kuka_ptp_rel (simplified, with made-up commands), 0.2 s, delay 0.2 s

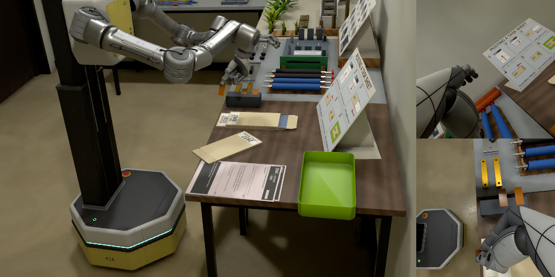R joints 68 23 -60 86 90 -99 20, 545 -3 148, -60 -42 -68, 25 70 -67, 0, tips 17 40 134, 19 52 135, 7 48 70, -11 46 62. L joints 19 43 -31 121 3 -58 49, 657 243 172, 47 -7 -88, -87 12 -47, 104, tips 6 39 115, 25 -142 112, 7 -143 112, -12 -143 109. Torso joints 711. Base. Camera 1030 -1884 1000, -25 83 -49, 97 25 -7

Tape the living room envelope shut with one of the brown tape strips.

R: PTP_REL {A1 -0.02, A2 0.02, A3 0.01, A4 -0.05, A5 0.01, A6 0.01, A7 -0.08}
R: GRIP(0.5)
L: PTP_REL {A1 0.06, A2 -0.04, A3 -0.04, A4 -0.05, A5 -0.01, A6 -0.04, A7 -0.01}
SET_base({forward -8.7, left -3.0, turn_left -4.67})
